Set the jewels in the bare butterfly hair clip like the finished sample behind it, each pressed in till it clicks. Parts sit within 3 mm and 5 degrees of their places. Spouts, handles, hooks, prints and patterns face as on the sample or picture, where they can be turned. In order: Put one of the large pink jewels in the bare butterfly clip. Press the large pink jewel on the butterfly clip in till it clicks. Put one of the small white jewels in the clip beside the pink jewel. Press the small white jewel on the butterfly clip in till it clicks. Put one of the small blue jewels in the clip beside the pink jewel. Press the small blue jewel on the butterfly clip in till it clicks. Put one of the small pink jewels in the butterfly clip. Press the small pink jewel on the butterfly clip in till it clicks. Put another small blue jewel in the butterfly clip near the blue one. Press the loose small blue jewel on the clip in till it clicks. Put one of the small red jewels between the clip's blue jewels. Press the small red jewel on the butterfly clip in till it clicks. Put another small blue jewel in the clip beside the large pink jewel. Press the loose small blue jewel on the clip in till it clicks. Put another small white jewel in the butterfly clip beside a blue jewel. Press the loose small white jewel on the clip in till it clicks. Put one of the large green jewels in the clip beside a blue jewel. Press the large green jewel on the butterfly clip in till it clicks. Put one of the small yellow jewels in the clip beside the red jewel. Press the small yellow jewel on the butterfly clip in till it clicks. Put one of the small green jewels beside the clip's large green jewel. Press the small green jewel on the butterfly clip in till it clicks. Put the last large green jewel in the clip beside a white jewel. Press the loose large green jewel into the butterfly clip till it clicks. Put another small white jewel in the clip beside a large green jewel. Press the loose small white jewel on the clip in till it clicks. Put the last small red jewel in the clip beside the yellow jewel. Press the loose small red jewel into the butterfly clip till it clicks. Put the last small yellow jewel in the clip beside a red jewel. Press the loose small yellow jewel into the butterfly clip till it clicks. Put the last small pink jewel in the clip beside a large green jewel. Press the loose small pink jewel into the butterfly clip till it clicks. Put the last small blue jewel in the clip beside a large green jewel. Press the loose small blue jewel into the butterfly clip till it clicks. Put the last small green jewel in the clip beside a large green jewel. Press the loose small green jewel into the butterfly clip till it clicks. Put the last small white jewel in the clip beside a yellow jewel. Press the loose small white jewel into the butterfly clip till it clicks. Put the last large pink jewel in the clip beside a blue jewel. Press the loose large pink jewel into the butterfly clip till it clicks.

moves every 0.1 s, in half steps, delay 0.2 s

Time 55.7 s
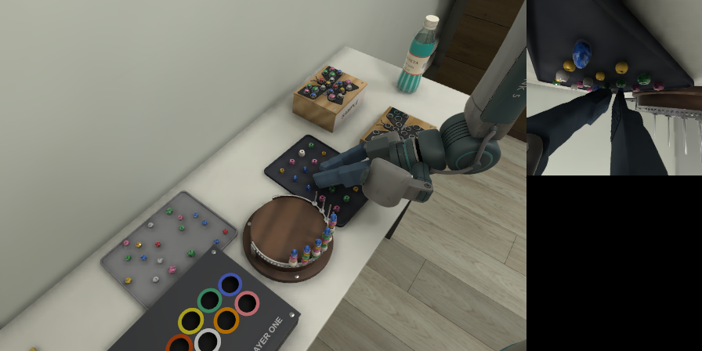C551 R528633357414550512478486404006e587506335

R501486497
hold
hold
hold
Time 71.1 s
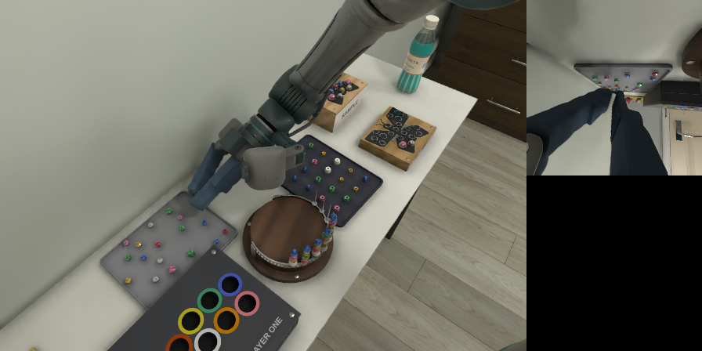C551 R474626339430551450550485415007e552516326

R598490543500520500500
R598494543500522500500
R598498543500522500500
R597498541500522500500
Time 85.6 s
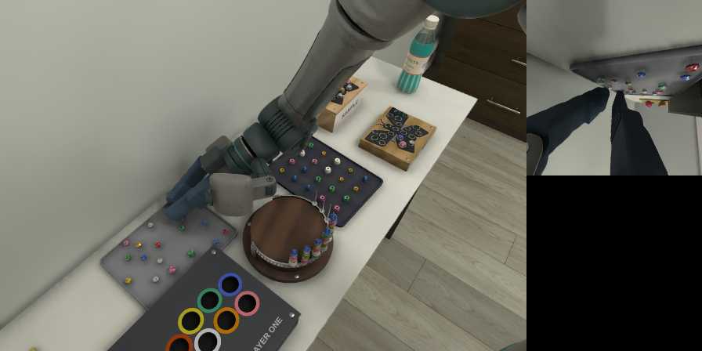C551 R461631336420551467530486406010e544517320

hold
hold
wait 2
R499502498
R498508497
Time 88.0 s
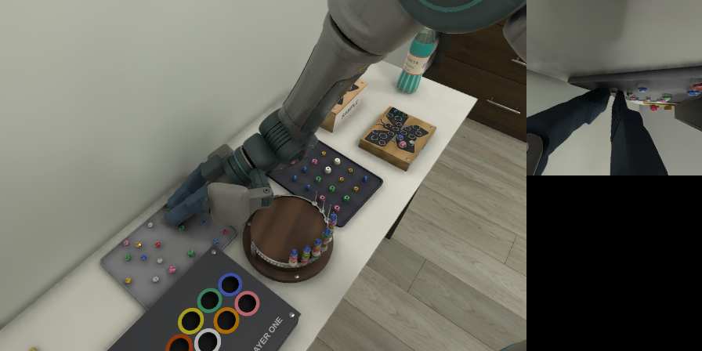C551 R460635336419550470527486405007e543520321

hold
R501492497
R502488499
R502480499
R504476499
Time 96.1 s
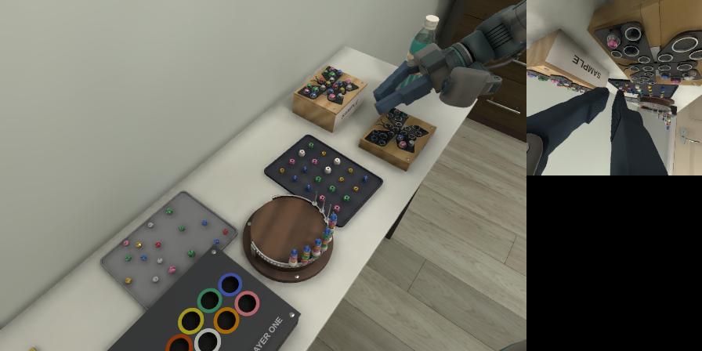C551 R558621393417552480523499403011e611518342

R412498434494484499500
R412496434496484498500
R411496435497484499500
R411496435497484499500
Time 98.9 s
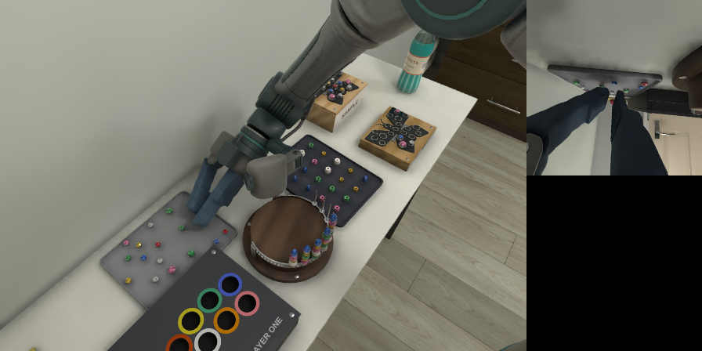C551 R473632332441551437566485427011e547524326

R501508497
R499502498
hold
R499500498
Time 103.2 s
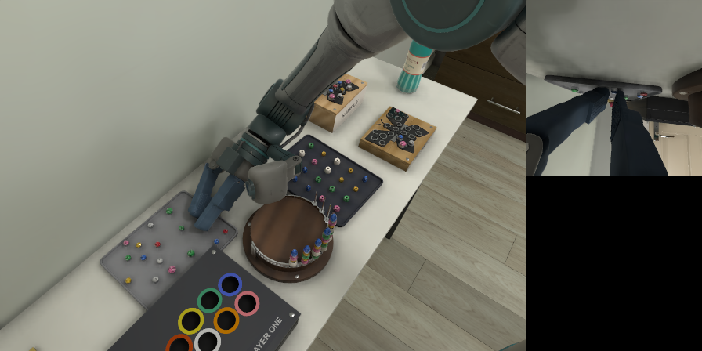C551 R473635332441551437567486427010e546527326

R501498497500500500503
R501498497500500500503
R501498497500500500503
R501498497500500500496
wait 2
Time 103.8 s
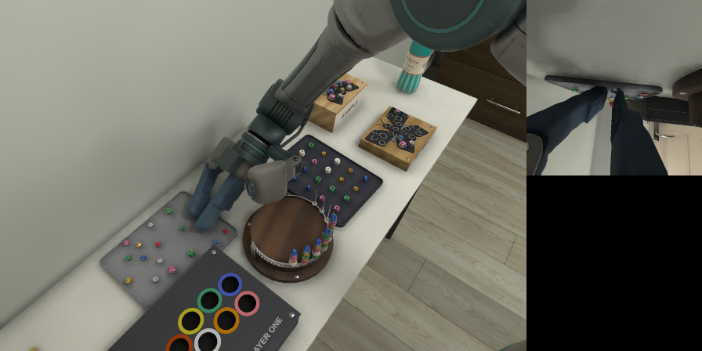C551 R473635332441551437567486427009e546527326

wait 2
R501494497
R502488499
R503480501
R506476501
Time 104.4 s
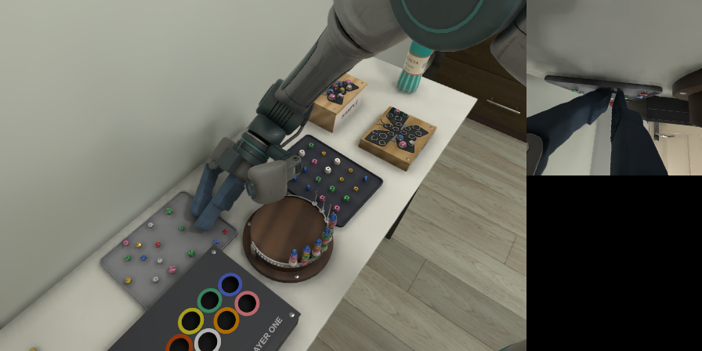C551 R473635332441551437567486427007e546527326

R504482499
hold
R501496497
hold
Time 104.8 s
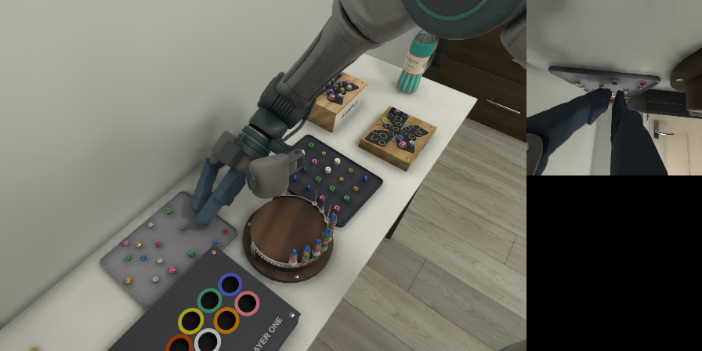C551 R474632332441551437566486427007e547524326

R501496497500500500503
R503496498
R503494498
hold
R502496499
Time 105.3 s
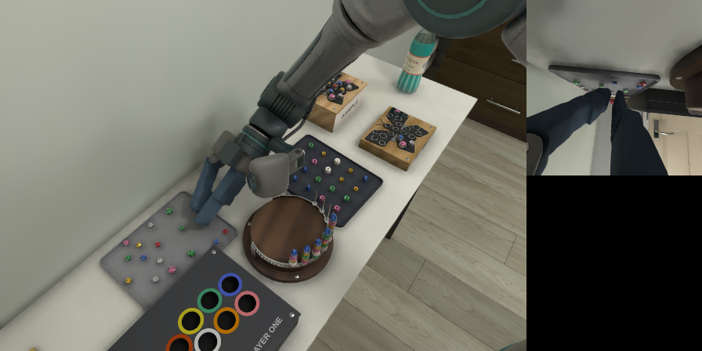C551 R474632332441551437566486427010e547524326

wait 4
R498500497
R496506493
R496510493
R499512496
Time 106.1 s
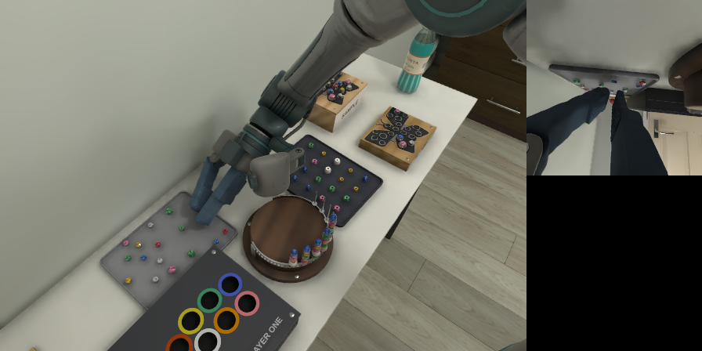C551 R474631333441551437566486427010e547524326

R501510497
R501508497
R499504498
R499502498
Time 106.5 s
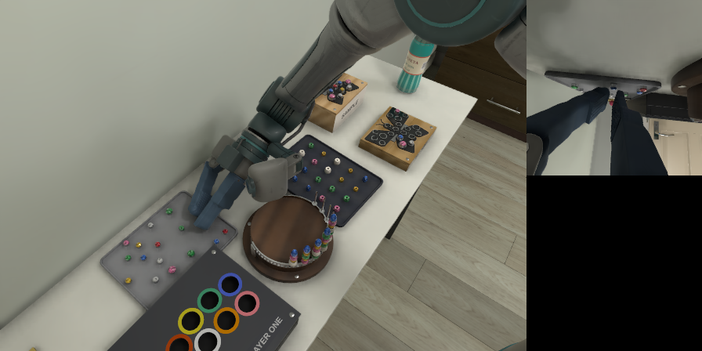C551 R474634332441551437567485427010e547526326

hold
R500498500
R500498500
hold
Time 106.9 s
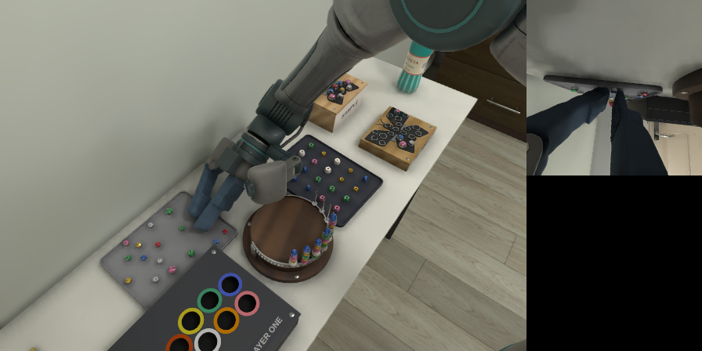C551 R473635332441551437567486427010e546527326

hold
R501498497501500502503
R501498497501500502503
R501498497500500500503
R501498497500500500495
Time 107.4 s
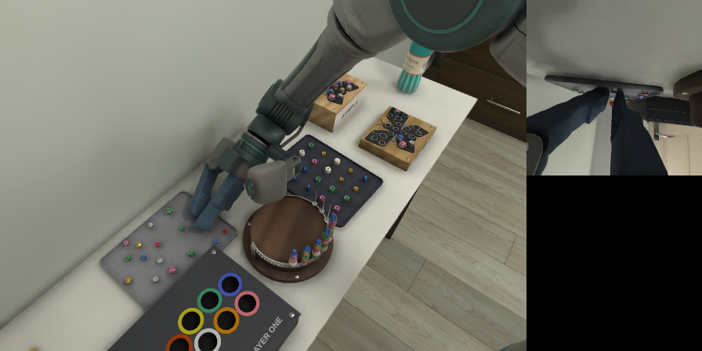C551 R473635332441550437567486427010e546527326

hold
hold
hold
hold
hold
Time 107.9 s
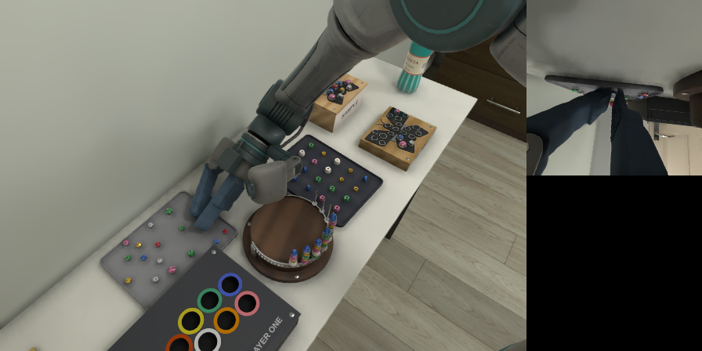C551 R473635332441550437567486427007e546527326

R501494497
R501488497
R502478499
R503474501
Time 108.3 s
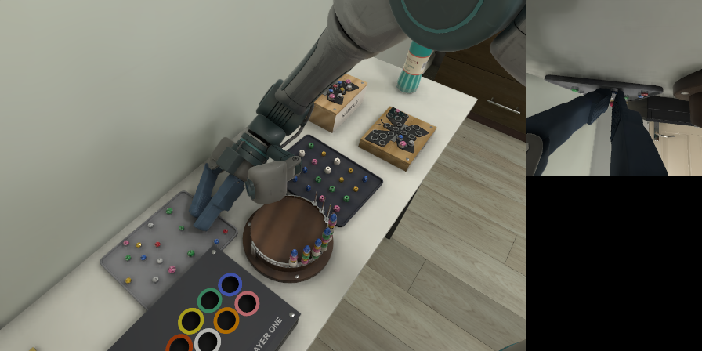C551 R473635332441550437567486427007e546527326

R504480499
R503492498
hold
hold
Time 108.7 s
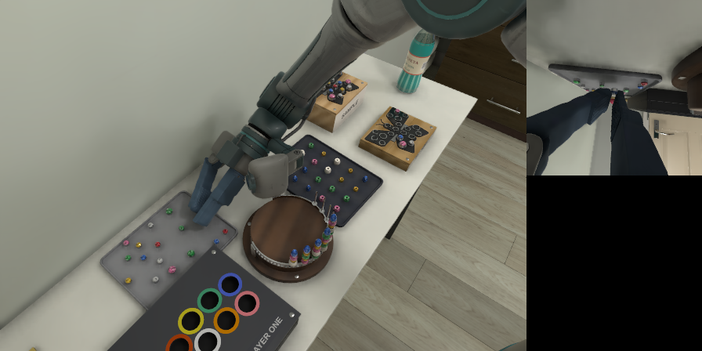C551 R474632332441550437567486427007e547524326

hold
R513482506
R529466514501502502500
R555452528501504502500
R579454539500506500500
R593464549500506500500
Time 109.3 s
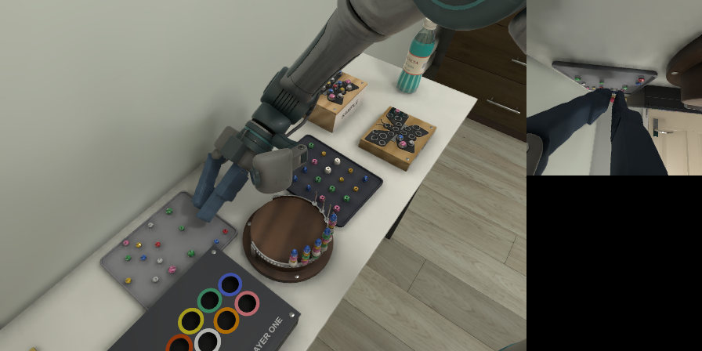C551 R475630333441550437566486427007e549521326

R598478550500506500500
R598490550499506498500
R599494551499506498500
R599498551500506500500
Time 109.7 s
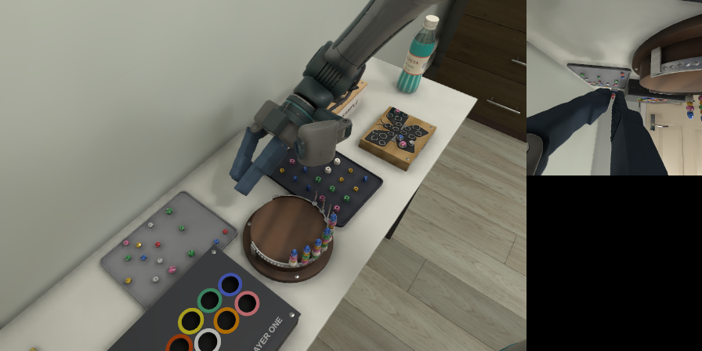C551 R491622342438550440563487424007e562514330

R601498550502506499500
R600498549502508499500
R598496550499508498500
R599498551499506498500
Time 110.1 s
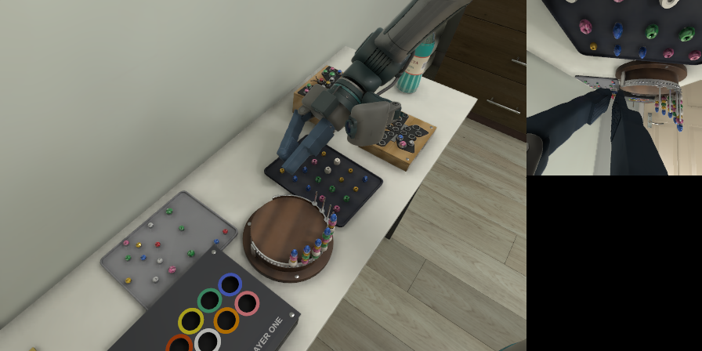C551 R514621355435550443559487420007e576514336

R599498551500506500500
R599498551502506499500
R598496550502506499500
R598498550500506500500
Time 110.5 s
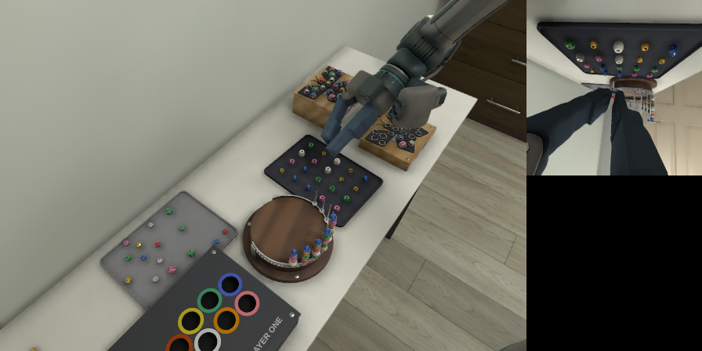C551 R535621366432550447554486417007e590515340

R598498550500508500500
R598500550499508498500
R594502548501506497500
R581506542502506499500
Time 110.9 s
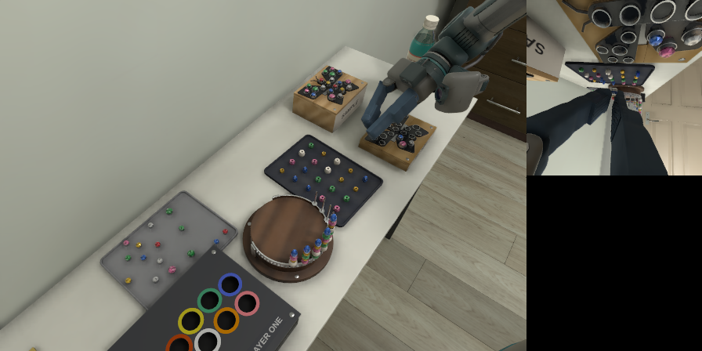C551 R556621377429550450550486415007e603520343

R565508533
R546508522500502500500
R528506513500502500500
R512500504
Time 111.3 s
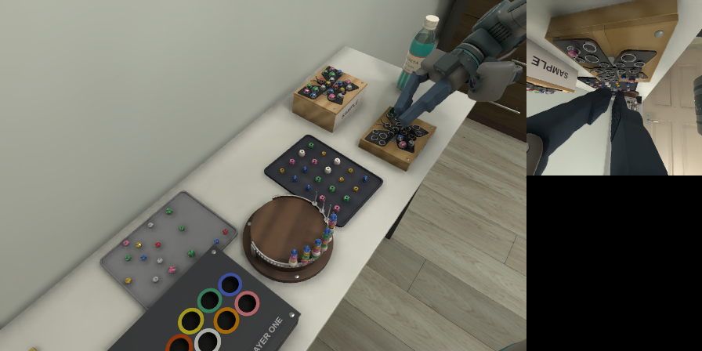C551 R573623386428551453546486413007e614527345

R504498499
hold
hold
hold
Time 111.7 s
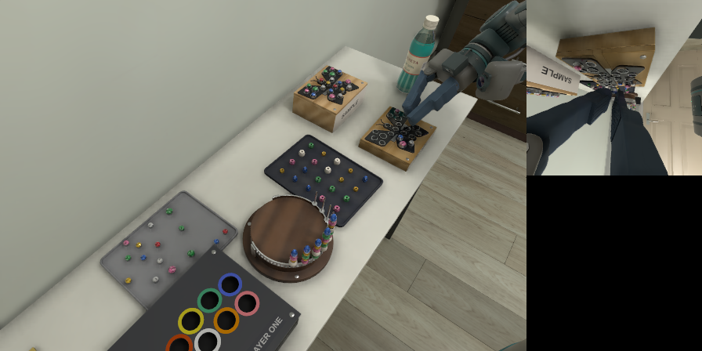C551 R577624388427551454546486412007e616529345

R499506496
R499516496
R499520496
R499514498
R501508497
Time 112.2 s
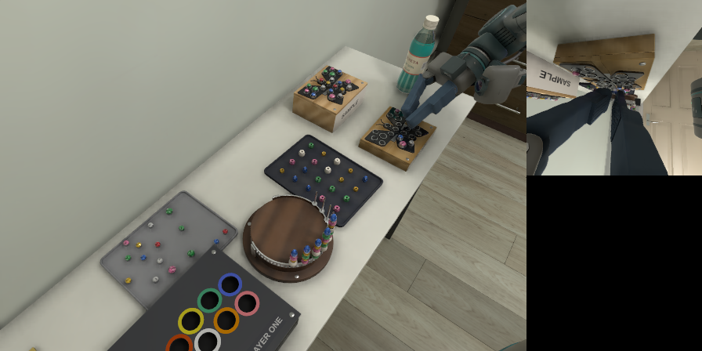C551 R577626388427551454546486412007e616531346

R501504497
hold
hold
hold
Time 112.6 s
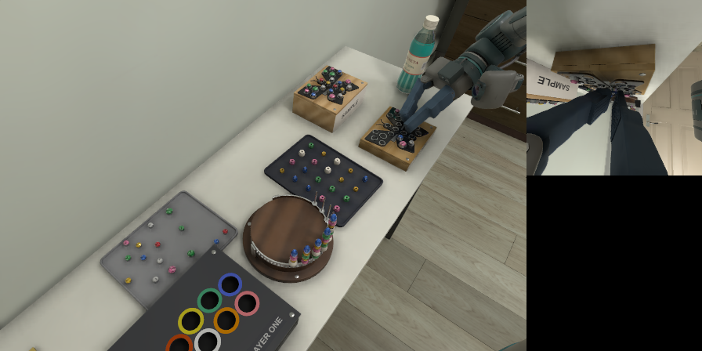C551 R576629388427551454546486412007e616533346

R501498497500500500503
R501500497
hold
hold
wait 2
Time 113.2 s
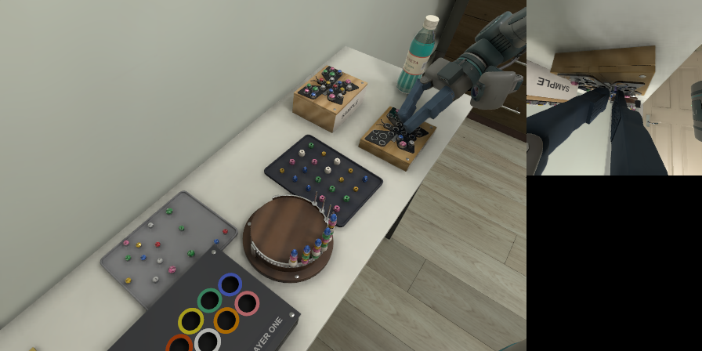C551 R576629388427551454546486412010e616533346

hold
hold
R502488496508500504500
R503478498516500509500
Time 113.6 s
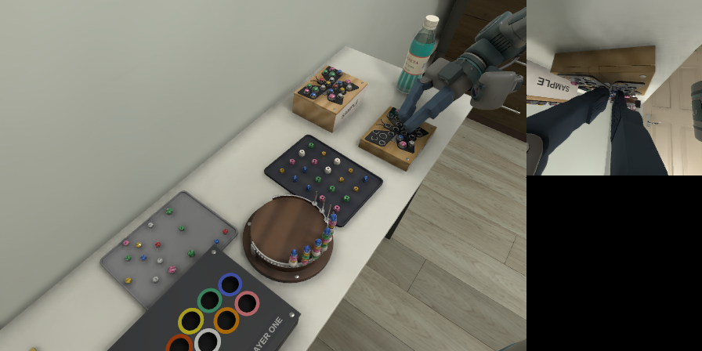C551 R576629388427551454546486412010e616533346

R507478507520500508500
R509486518517500508500
R506496516511500505500
R503502505
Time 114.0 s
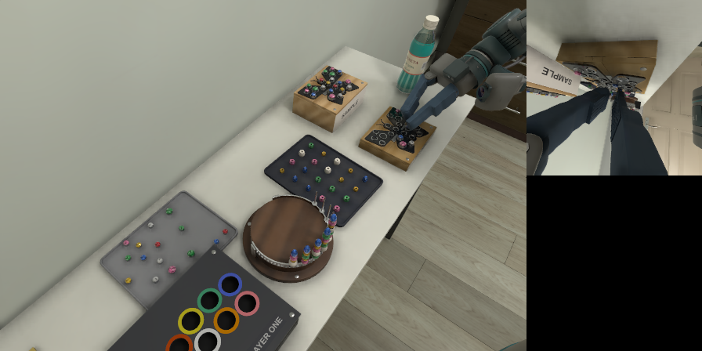C551 R577627388425551457546494411010e617529345

R499506498
R501508497
R498512497
R499514496
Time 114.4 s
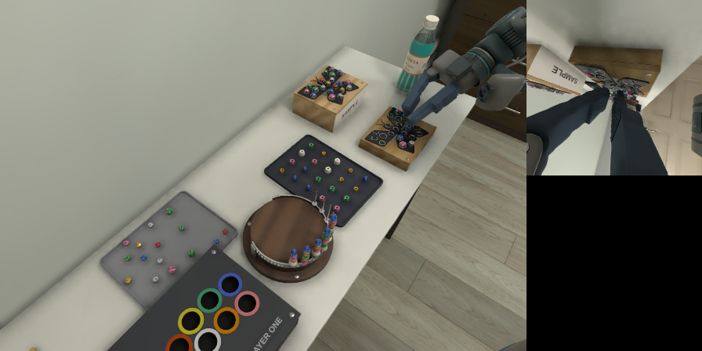C551 R578627390424551461546501411010e618530345

R499514496
hold
R498514497
hold
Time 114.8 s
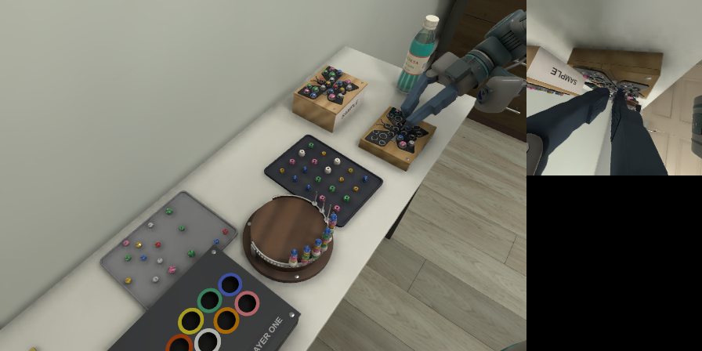C551 R577627390424551461546501411010e618531346

R498512497
R501500497
R502486499
R502472499
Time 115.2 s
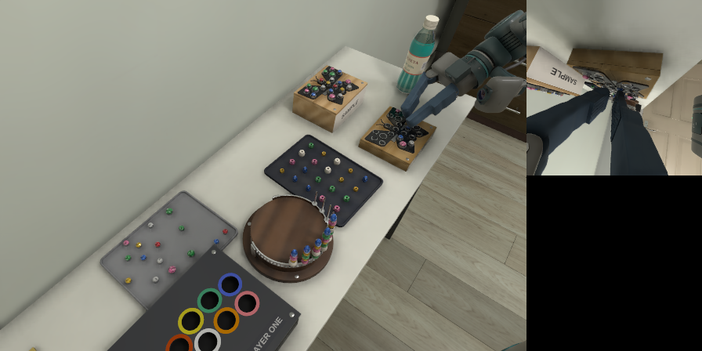C551 R577627390423551460546501411010e618532346

R499460496
R493458493
R482462491500498500500
R458474485499494498500
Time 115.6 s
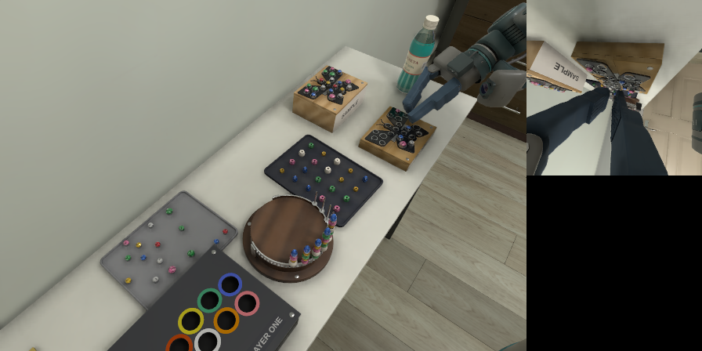C551 R578624391424551461546500411010e618527345

R433486475497490499500
R413494467496488498500
R405496462496486498500
R401496460496486498500
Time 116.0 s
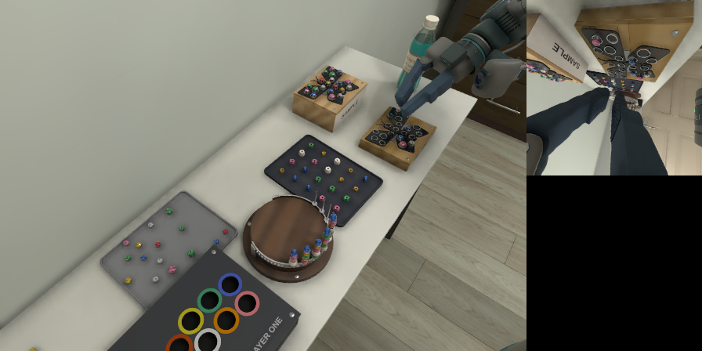C551 R569618388426552458549499413010e612522344

R403496459496486498500
R405498458496486498500
R408498456496486498500
R411498454496488498500
